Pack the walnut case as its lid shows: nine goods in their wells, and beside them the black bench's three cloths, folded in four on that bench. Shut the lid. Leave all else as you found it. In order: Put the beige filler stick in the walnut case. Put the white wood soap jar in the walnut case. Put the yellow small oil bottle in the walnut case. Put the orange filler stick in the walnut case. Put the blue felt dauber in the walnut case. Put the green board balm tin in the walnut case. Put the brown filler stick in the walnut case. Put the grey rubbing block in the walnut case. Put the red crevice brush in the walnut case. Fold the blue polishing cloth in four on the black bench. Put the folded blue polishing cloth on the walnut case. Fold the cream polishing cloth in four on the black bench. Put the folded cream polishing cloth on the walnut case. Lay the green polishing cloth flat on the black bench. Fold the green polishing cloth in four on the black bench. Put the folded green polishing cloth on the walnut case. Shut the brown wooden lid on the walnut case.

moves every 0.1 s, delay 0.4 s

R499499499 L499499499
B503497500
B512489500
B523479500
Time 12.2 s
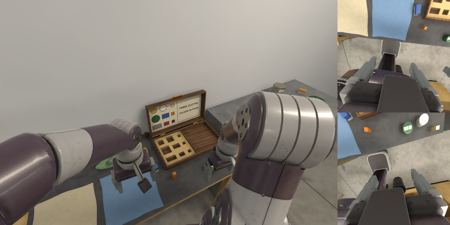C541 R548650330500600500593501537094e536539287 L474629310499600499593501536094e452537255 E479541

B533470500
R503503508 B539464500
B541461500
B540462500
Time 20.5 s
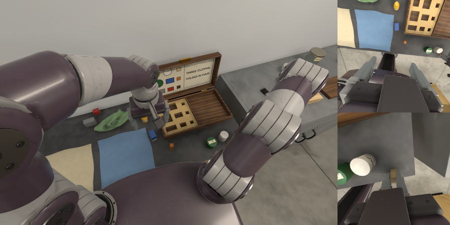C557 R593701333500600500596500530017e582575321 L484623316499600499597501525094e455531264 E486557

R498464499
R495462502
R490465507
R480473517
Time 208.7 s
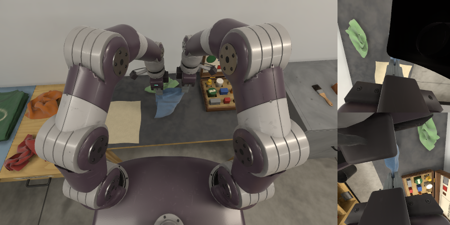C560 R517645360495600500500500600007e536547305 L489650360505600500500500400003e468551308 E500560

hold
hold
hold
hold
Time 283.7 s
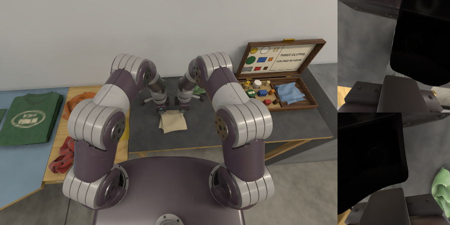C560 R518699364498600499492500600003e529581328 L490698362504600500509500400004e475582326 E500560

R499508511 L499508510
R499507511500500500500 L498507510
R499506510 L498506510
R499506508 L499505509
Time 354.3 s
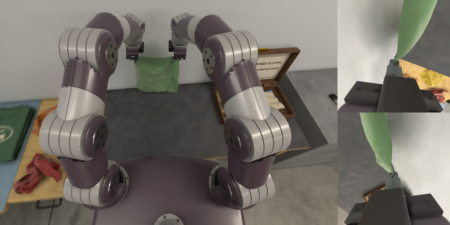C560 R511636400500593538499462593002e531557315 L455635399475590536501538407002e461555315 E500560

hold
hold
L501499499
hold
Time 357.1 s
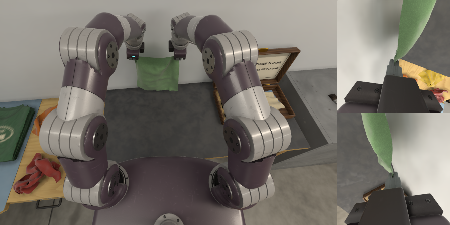C560 R511636400500593538499462593002e531557315 L456635399475590536501538407002e461555315 E500560

hold
hold
hold
hold
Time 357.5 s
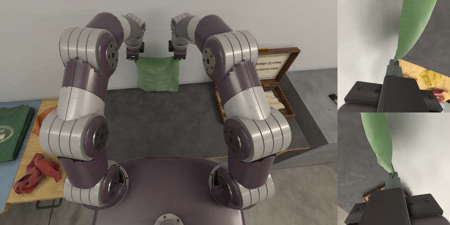C560 R511636400500593538499462593002e531557315 L456635399475590536501538407002e461555315 E500560

hold
hold
hold
hold
R501507498499500500500 L499507498500500501500
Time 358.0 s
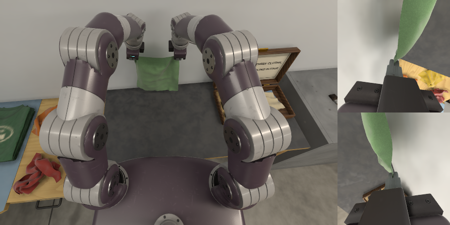C560 R511636400500593538499462593002e531557315 L456635399475590536501538407002e461555315 E500560

R503515497 L497515497499500501500
R504519496498501500500 L497519496498500500500
R503519495 L497519495
R503519493498500500500 L498519492499500500500
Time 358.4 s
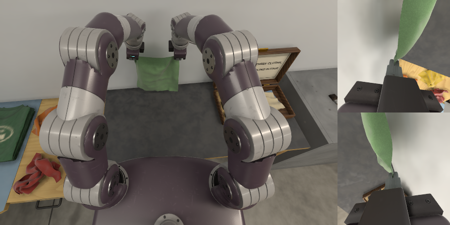C560 R511637400500593537499463593002e531558315 L455636399474590536501538407002e461556315 E500560

R503519489498499500500 L499519489498500500500
R502519485498500500500 L499519485498500500500
R501519483498500500500 L500519482498500500500
R500520480497500500500 L500519480497500500500
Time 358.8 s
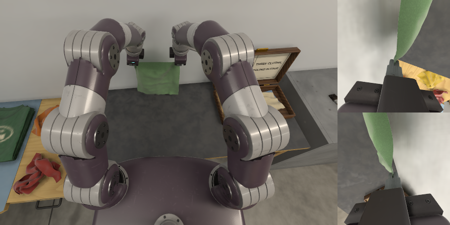C560 R512644398500594535500465594002e531560316 L454644398474590534501535407002e461558317 E500560

R500520479497500500500 L500520480497500500500
R500519480498500500500 L500519480498500500500
R501520480497500500500 L501519480498500500500
R501519480497500500500 L501519480497500500500
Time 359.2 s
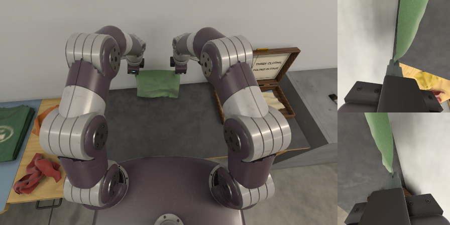C560 R513653392500595532499468595002e531561316 L454652391474592531501532405002e461559317 E500560

R500519480497500500500 L501520479497500500500
R500519480 L500519480498500500500
R501519480498500500500 L500519479497500500500
R501519479497500500500 L500519480497500499500
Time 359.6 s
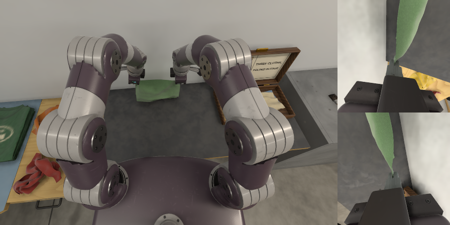C560 R513662384500596528499472596002e530562315 L454661383474593527501529404002e462561316 E500560

R500519480497500500500 L500519480498500500500
R500520480497500500500 L500519479498500500500
R500519480497500500500 L501519480497500500500
R500519480 L501519480497500499500
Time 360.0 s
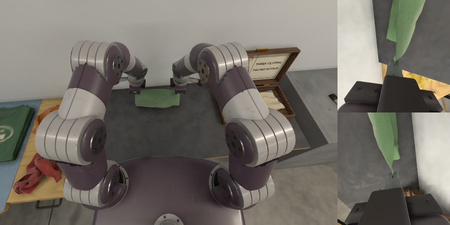C560 R513671375501597525499475597002e529564315 L454670375474594524501525403002e462563316 E500560

R501519479498500500500 L501519479498500499500
R501518479498500500500 L501519479498500499500
R500518479498500500500 L500518479498500499500
R500519479498500500500 L500518479498500499500
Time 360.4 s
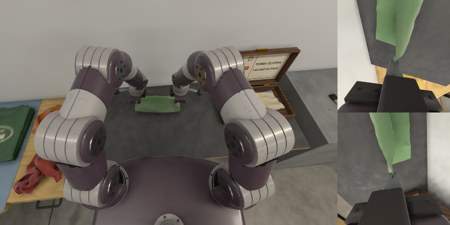C560 R513681366501598521499479598002e527567315 L454680365475595520502521402002e463567316 E500560

R500519480497500501500 L500519479498500499500
R500519480 L501519479497500500500e502510504
R501519479498500500500 L501518479497500500500e502510505
R501518480498500500500 L501518480498500499500
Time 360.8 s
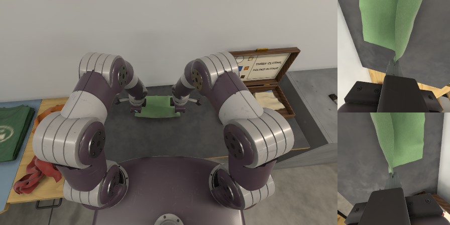C560 R513689357501598518499482598002e526571315 L454688357476596517502518402002e463571315 E500560

R500518479498499500500 L500519479498501499500
R500518478498500500500 L500518478498501499500
R500517479498500500500 L500516478498500499500
R501513481498500500500 L501513481498500499500
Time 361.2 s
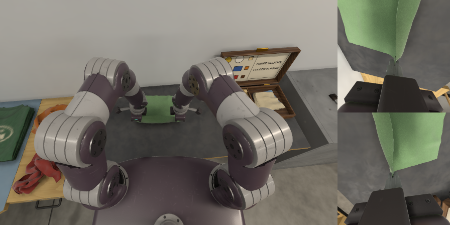C560 R514696350501599515500485599002e525574314 L454695349476596514502515401002e464574316 E500560

R500510482 L501510482
R500507483499500500500 L501507483499500499500
R501505483 L500505483499500499500
R501503484499500500500 L500504483
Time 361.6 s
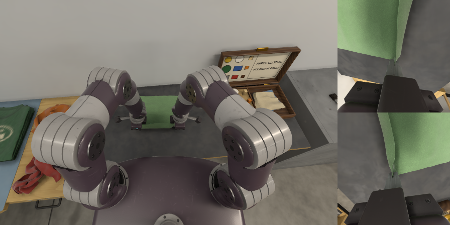C560 R514704341501599511499489599002e524580313 L454703340478597511502512401002e464580314 E500560

R500503484 L500504483
R500503484499500500500 L500503483498500499500
R500502486 L500503485
R501501491 L500503490
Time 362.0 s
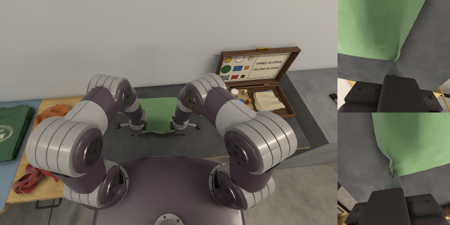C560 R514707334501599510499490599002e523582309 L455706334479597510502511401002e463582310 E500560

hold
L499501498
hold
hold
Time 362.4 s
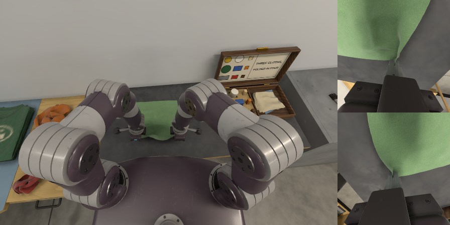C560 R514708328501600509499491600002e523583306 L455706328480598509502510400002e463583306 E500560

hold
R500499495499500500513 L499501494499500500515
R501499491499500500528 L499501491499500499528e498499500
R501500489499500500500 L498501489499500498500e497498500
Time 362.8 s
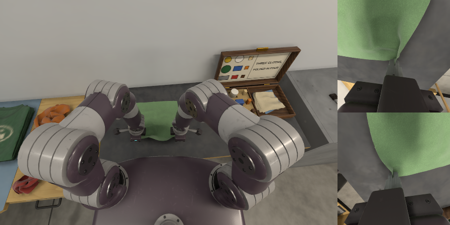C560 R514708328501600509499491600002e523583305 L455706328480598509502510400002e463583306 E500560

R501499489499500500509 L498499489499500497509
R502499488 L499498488498500497500
R502498488499500500500 L499498487498500498500
R501499491 L500498492e498497501
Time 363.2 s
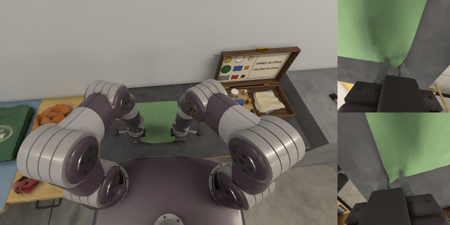C560 R514708326501600508499492600030e523583305 L455707325481598508502509400030e463583305 E500560

R501499496
L500500499
hold
hold
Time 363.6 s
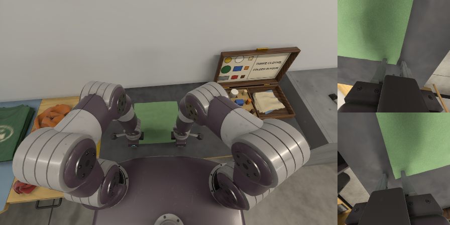C560 R515708321501600507499493600039e523583303 L454707321485599506502506400039e461582304 E500560

R500499499500500500505 L500498499500500499505
R500494498499500500500 L500494498499500498500
R500488498498500500500 L500489498498501496500
R500483503497500500500 L501483503497501494500
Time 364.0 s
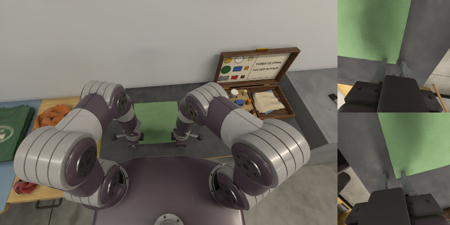C560 R515708321501600506499494600039e523583302 L454707320485599506502506400039e461582305 E500560

R499480509496500500500 L501479509497500493500
R498482516 L501481517497500494500
R498486522498500500500 L502486523498500495500
R498491526 L503492526499500497500
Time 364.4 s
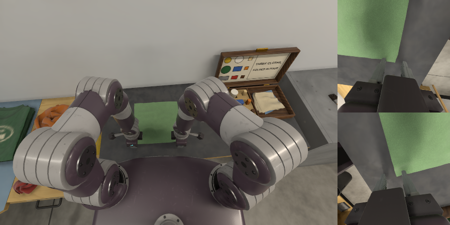C560 R515705321501600504499496600044e523580304 L454704320490599504501504400044e459579306 E500560

R498496528499500500500 L503496528
R498498525 L503498526500500499500
R498498522 L502498522
R498497519 L502498519501500499500
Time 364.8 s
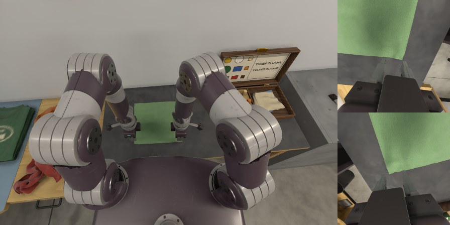C560 R514698329501600501499499600044e520571315 L455697328498600501502501400044e456571316 E500560

R499497514 L502498515501500499500
R500498510 L501499512501500499500
R500499509 L501498511
R500499505e497498511 L501498507e499500501
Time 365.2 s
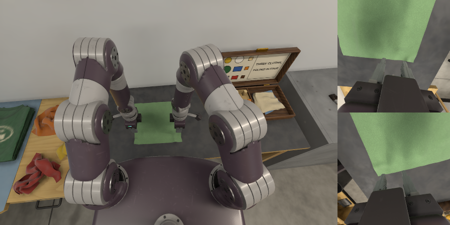C560 R513697340501600500499500600044e520571323 L456696339500600500502500400044e456569330 E500560

Le499501497
L500499500e499502494
Le498501495
R500499499
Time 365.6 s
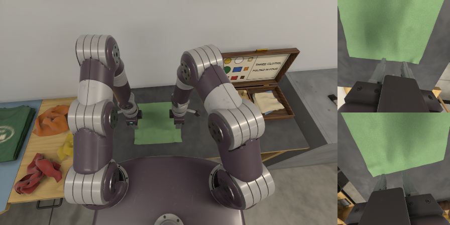C560 R513699344501600500499500600044e521574324 L456698343501600501502501400044e456572332 E500560

Le499502496
Re500500502 L500500498499500500500e500502496
Le499501497
L500498499
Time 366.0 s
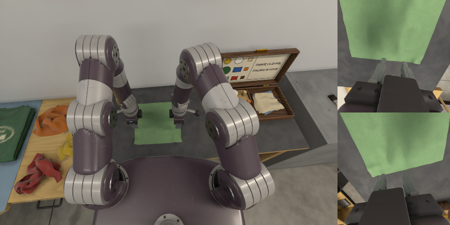C560 R513698344501600500499500600044e520573326 L456697344501600501501501400044e455570332 E500560

hold
hold
hold
hold
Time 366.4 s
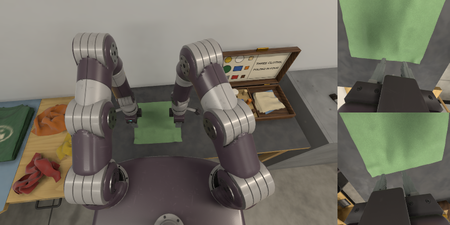C560 R512696345501600500499500600044e520570326 L456695344501600501502501400044e455568331 E500560

L500499500
L500499502501500500500
L501500504502500500500
L501500506503500500500
L500499508504499500500
L499498509504499500500
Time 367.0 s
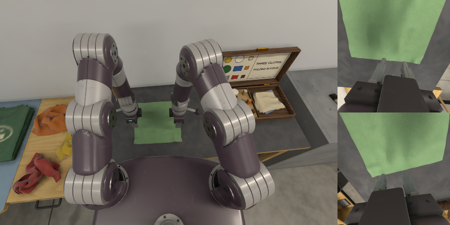C560 R512696345501600500499500600044e520570326 L456695344501600501502501400044e455569331 E500560

L498498511505499501500
L496499511505500502500
L495499512504500503500e499502501
Re500501501 L493499511504499503500e500503497
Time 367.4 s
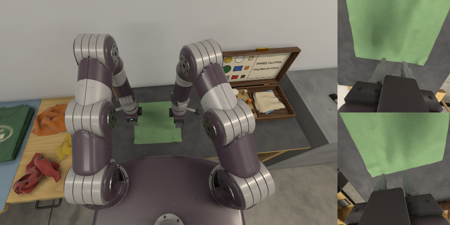C560 R512696345501600500499500600044e520570326 L456695348501600506502506400044e455569331 E500560

Re500500502 L492498510504498504500e500503495
Re500500502 L491498506502498505500e500503496
L491499504501499505500e500502499
Re500501502 L492500501500499504500e500503498
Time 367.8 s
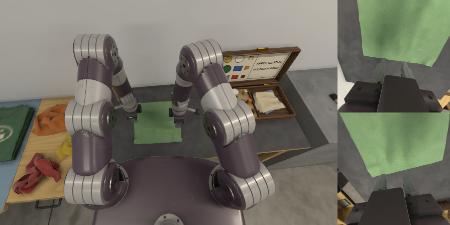C560 R512695345501600500499500600044e520570326 L453694354497599512503512401044e455569331 E500560

L493500498498498504500e500503498
Re500501501 L495500496497498503500e500503497
L497501493496499501500e500503497
Re501501500 L500500492496499500500e499503496
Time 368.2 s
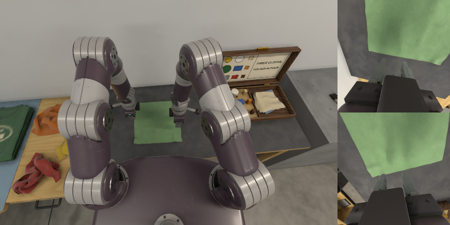C560 R512696345501600500499500600044e520570327 L449695356490599514504514401044e455571329 E500560

Re500501501 L503501492496499499500e500504496
Re500500502 L506501492496499498500e500504497
L508502492496500496500e500503498
Re499501500 L509502493497500495500e499504497
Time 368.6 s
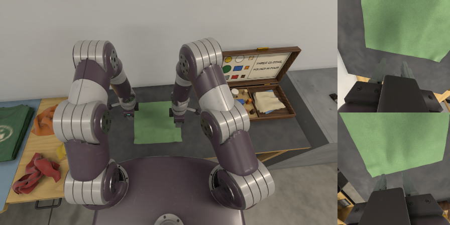C560 R512695344501600500499500600044e520570327 L448695355488599509506510401044e455571328 E500560

L509501495497500495500e499502498
Re500500501 L509500495498500496500e500502498
L508500496499500496500e500501498
L507499498499500496500e499501499
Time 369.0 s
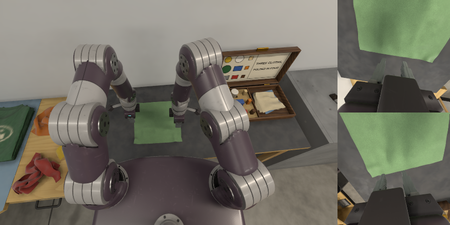C560 R512696345501600500499500600044e520570327 L450696352492600503507504400044e455573326 E500560

Re499501500 L506499499e500502499
L504499499500500499500
hold
hold
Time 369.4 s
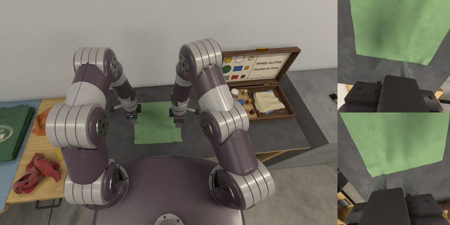C560 R512696345501600500499500600044e519570327 L454697350498600500508501400044e455574325 E500560

hold
R499505505500499500500 L500504499
R498510511500498500500 L500508499
R497513514500497500500 L501510500499500500500
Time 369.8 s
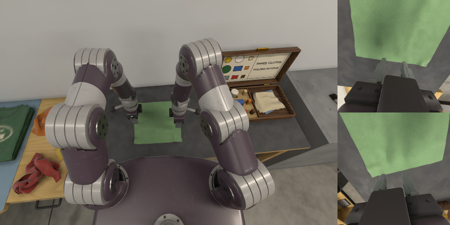C560 R512696345501600500499500600044e519570327 L455697350500600500508500400044e455574325 E500560

R497513515499497500500 L501511499
R497513513499497500500 L501510499
R498512510 L500509499
R499510507501499501500 L500509499
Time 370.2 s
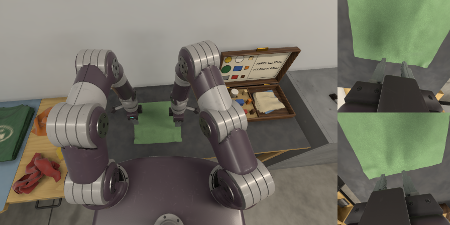C560 R512699348501600500497500600044e519573329 L455699350500600500508500400044e455576326 E500560

R499508503 L500509499
R500507500 L501507499
R500506500 L501506498
R501505499 L501504499
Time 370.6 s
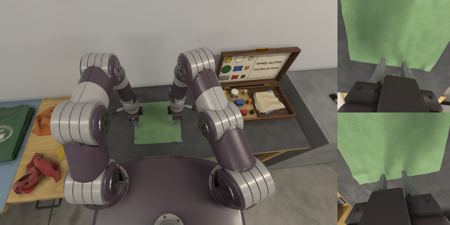C560 R510705353501600498494502600044e519580331 L455704350500600499508499400044e455580327 E500560

R501504499 L500504499
R500503499 L500503499
R500502499 L500503499
R500503499
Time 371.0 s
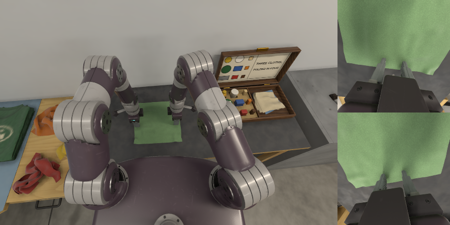C560 R510709354501600499493501600044e519584333 L455708350500600499508499400044e455584329 E500560

hold
hold
R500503499500500500495 L500503499500500499495
hold
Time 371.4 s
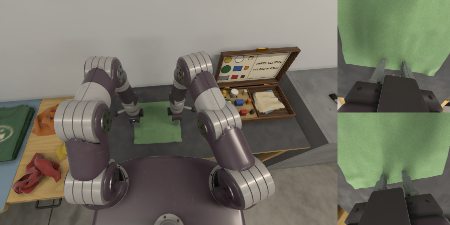C560 R510709355501600499493501600044e518585334 L455708351500600499508499400044e455585330 E500560

hold
hold
R500503499499500500496 L500503499500500500496
hold
